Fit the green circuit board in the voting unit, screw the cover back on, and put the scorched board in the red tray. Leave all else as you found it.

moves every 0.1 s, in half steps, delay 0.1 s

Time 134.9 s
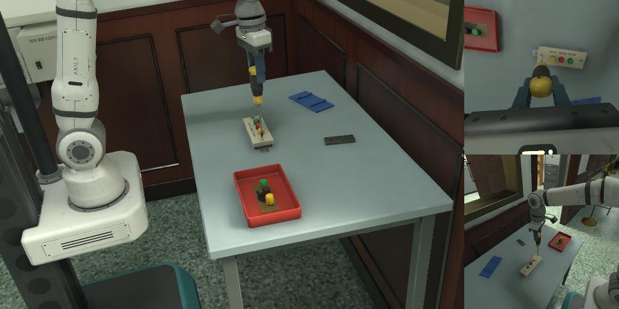C531 R504612533500600500453500588031e416532512

R496500502498384500500
R496500502498384500500
R496500502500384500500
R496498500500386500500
R496500498500394500500
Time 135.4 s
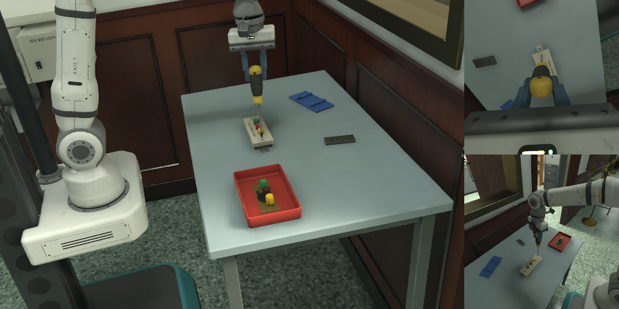C531 R503612534500600500400500500031e415532512

R496506498500432500500
R498512500500474500500
hold
R500504500
hold
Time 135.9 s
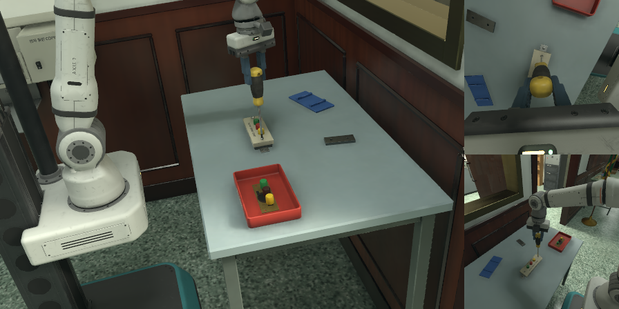C531 R502613533500600500413500450031e415532512

hold
R502504500500548500500
R504504502500596500500
R504504500500616500500
R504504500500618500500
R504504498502618500500
